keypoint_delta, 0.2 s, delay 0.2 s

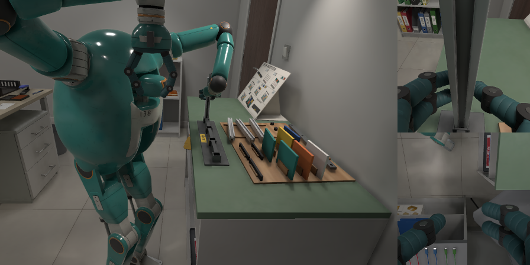R -104 146 579, 0 100 0, 99 0 11, 39, tips 0 -29 146, 12 28 147, -12 28 147. L 72 326 1221, -10 47 88, 99 2 10, 17, tips 0 16 145, 12 -18 146, -12 -18 146. Base. Camera 482, 3 40 92, 100 -6 0

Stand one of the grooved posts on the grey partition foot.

R500500500t500500500i500500500m500500500 L500501502504500499495500498t500503500i500497501m500497501 B500500500
